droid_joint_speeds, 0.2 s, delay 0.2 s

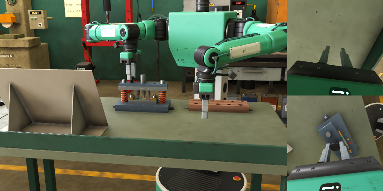R joints 90 38 -86 109 -89 94 158, 541 -139 153, 0 0 -100, -100 -5 0, 26. L joints 92 40 -99 75 93 -83 -32, 707 302 95, 0 0 -100, 92 39 0, 32. Torso joints 639. Base. Camera 1749 728 474, -80 -53 -27, -55 84 -2

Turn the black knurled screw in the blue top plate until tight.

[0.00, 0.00, 0.00, 0.00, 0.00, 0.00, 0.00, 0.62, 0.00, 0.00, 0.00, 0.00, 0.00, 0.00, 0.00, 0.71, 0.000, 0.000, 0.000, 0.00]
